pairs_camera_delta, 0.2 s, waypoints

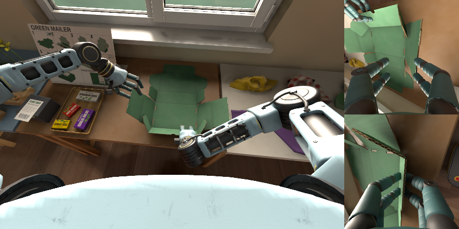R 63 91 654, 1 -12 99, -2 99 12, 0, tips 18 -6 130, 19 8 130, -19 6 130, -19 -8 129. L -166 -103 616, 47 40 78, -88 14 46, 50, tips 19 33 131, 19 -33 131, -19 -33 131, -19 34 131. Base. Head 0 62. Camera 1444, 0 -47 -88

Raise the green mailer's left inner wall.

R: position x=+0 y=+1 z=+0 rotation rx=-0.1 ry=-0.2 rz=+0.0 thumb thumb_x=+0 thumb_y=+11 thumb_z=-4 index index_x=+1 index_y=-16 index_z=-8 middle middle_x=+1 middle_y=-20 middle_z=-13 ring ring_x=+1 ring_y=+19 ring_z=-11 | L: position x=+4 y=-24 z=+31 rotation rx=+5.9 ry=-4.3 rz=-0.8 grip=+1 thumb thumb_x=+0 thumb_y=+0 thumb_z=+0 index index_x=+0 index_y=+0 index_z=+0 middle middle_x=+0 middle_y=-1 middle_z=+0 ring ring_x=+0 ring_y=+0 ring_z=+0 | base forward=+0 left=-1 turn_left=+0.0 | head pan=-0.1 tilt=-0.1
